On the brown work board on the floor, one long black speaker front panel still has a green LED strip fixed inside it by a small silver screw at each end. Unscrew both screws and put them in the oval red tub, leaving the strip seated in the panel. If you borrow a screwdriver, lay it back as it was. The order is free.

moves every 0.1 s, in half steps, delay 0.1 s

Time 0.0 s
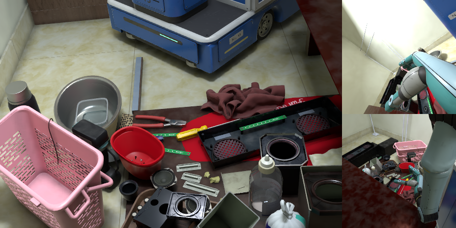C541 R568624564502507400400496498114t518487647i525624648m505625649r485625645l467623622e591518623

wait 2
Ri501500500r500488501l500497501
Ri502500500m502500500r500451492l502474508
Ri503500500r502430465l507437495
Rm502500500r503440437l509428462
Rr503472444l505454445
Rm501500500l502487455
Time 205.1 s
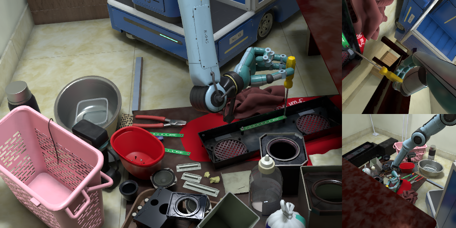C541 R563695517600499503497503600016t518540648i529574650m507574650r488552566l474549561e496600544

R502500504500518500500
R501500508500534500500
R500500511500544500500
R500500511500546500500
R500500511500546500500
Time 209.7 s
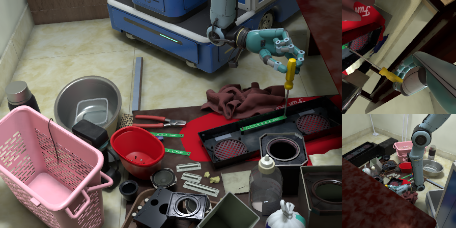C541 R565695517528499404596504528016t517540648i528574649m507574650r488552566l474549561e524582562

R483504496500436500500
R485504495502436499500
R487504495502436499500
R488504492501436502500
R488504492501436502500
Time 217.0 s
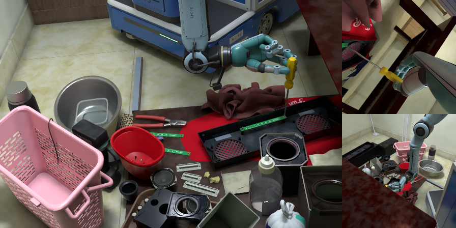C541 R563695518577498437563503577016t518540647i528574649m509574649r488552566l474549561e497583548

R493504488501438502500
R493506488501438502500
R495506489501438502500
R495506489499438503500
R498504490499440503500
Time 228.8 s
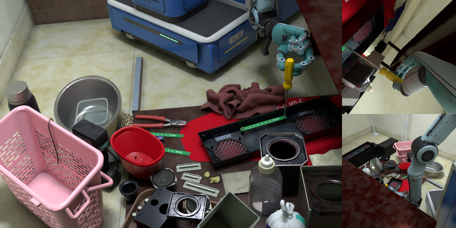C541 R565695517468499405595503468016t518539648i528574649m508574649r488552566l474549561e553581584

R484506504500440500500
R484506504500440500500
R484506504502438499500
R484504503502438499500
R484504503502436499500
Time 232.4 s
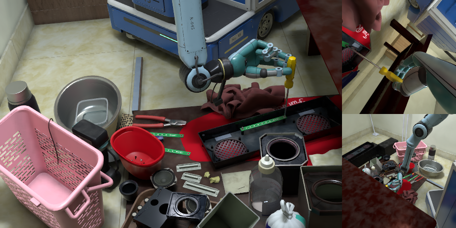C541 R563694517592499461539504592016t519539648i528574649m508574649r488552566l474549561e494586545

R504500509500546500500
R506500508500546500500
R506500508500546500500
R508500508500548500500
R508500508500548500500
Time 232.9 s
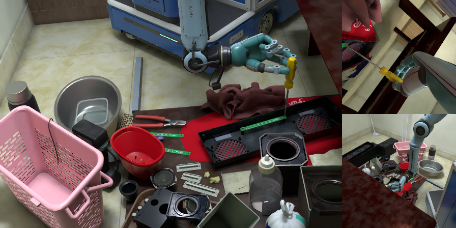C541 R563694518573499432568504573016t519539648i528574649m508574649r488552566l474549561e498582549

R508498508500548500500
R507500506499548498500
R509500505499548498500
R509500505499548498500
R510500504500548500500
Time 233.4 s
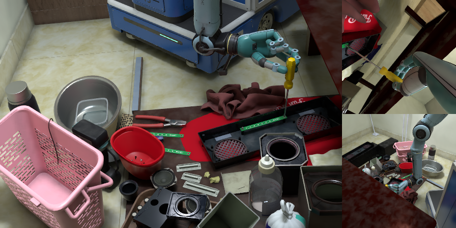C541 R564694518545499411589504545016t519539648i528574649m508573649r488552566l474549561e511581556

R510500504500548500500
R510498504499548498500
R510498504497548499500
R510500504497548499500
R512500502500548500500
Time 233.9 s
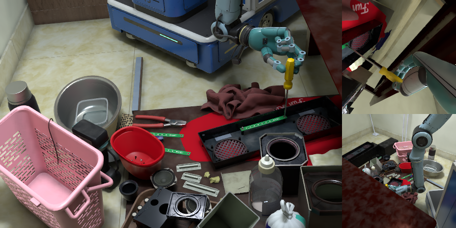C541 R564694517511500401599504511016t519539648i528574649m508573649r488552566l474549561e530581567

R512500502499550498500
R513498501499550498500
R513500501499550498500
R513500499500546500500
R509498501500532500500
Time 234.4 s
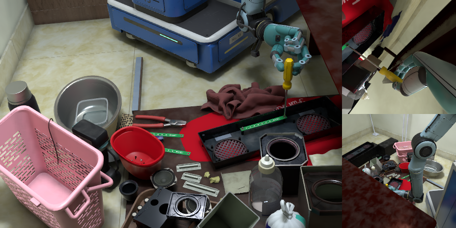C541 R564694517476499403597504476016t519539648i528574649m508573649r488552566l474549561e549581580

hold
hold
hold
R504500498
hold
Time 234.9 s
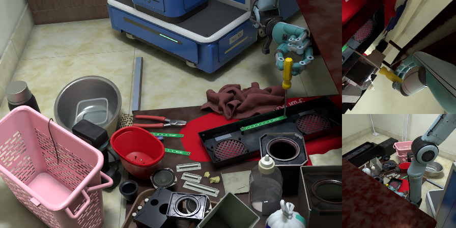C541 R564694518462499407593504462016t519539648i528574649m508573649r488552566l474549561e554581585

hold
R500504500t505531487i497484494m498486494
R500508500499496498500
R496508500499478498500
R490506502500460500500
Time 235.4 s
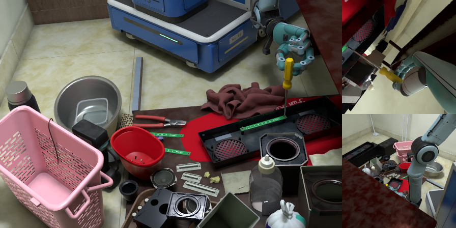C541 R565695518463499407593504463016t518539648i528574649m507574649r488552566l474549561e554581585

R484504504500446500500
R485504506500440500500
R484504504500438500500
R484504503502438499500
R484504503502438499500
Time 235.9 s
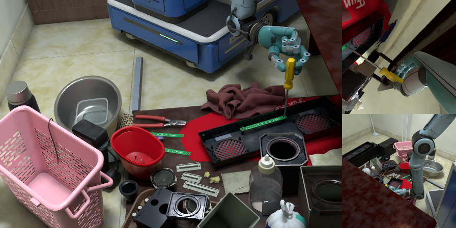C541 R565695517498499400600504498016t517540647i527574649m506574649r488552566l474549561e538582572

R485504500502436499500
R485504500500436500500
R484504498500436500500
R486504497500436500500
R485504495500436500500
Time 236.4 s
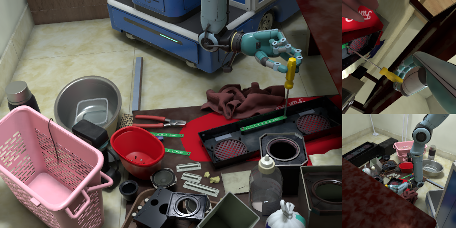C541 R564695518542498409591503542016t517540647i527574649m506574649r488552566l474549561e513582557

R487502495501436502500
R486502493503436501500
R488502492503438501500
R490504491501438502500
R492504490501438502500
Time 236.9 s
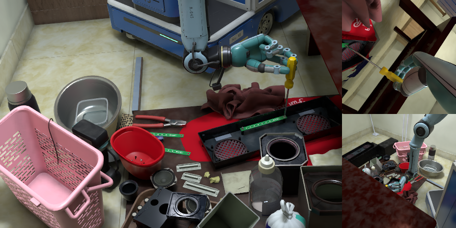C541 R563695517578498437563503578016t517540647i527574649m506574650r488552566l474549561e497583548

R494504490501436502500
R494504490501436502500
R495504489501438502500i498483494m500484493
R495504489501438502500
R496502491501444502500
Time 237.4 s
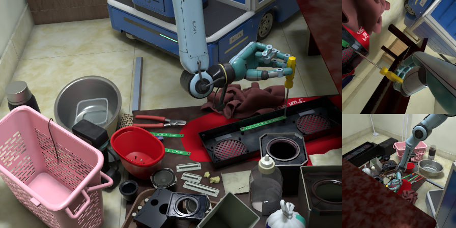C541 R563695517598498478522504598016t517540647i527575649m506574650r488552566l474549561e494591544

R498500494501462502500
R498500501500484500500
hold
R500500504
hold
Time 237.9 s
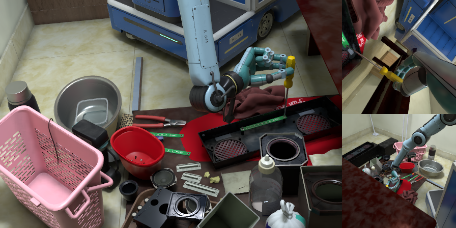C541 R562695517600499503497504600016t518540647i528575649m507574650r488552566l474549561e496600545

hold
R500500500
hold
R501500502501508502500
R500500506500524500500
R501500508500536500500
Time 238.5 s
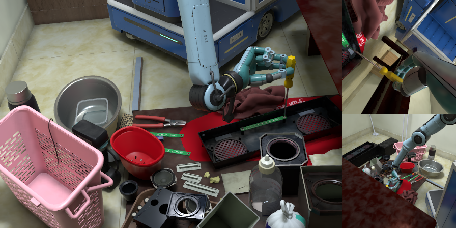C541 R563695517600499500500504600016t518540647i528574649m507574650r488552566l474549561e496599545

R499500509500544500500
R499500509501546502500
R500500511502546499500
R502500510502546499500
R504500509500546500500
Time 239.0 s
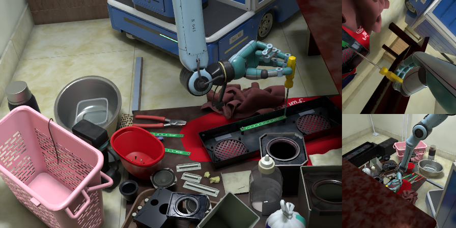C541 R563695517595499467533504594016t518540647i528574649m507574649r488552566l474549561e494589544

R504500509500546500500
R504500509500546500500t505529488m500484492
R504500509500548500500
R506498508500548500500
R506500508500548500500
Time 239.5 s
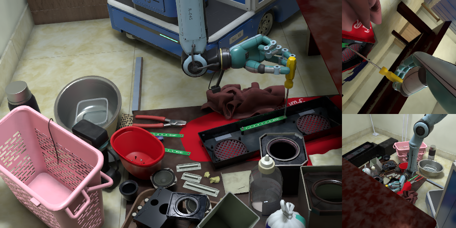C541 R563694518578499437563504577016t518540647i528574649m508574649r488552566l474549561e496583548

R507500506500548500500
R507500506500548500500
R507500506500548500500
R508500508500548500500
R509500505499548498500
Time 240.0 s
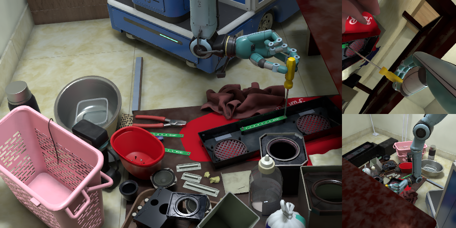C541 R564694518551500414586504551016t518539647i528574649m508573649r488552566l474549561e506581553

R509500505499548498500
R510500504497548499500
R510498504498548501500
R510500502498548501500
R510498502500548500500
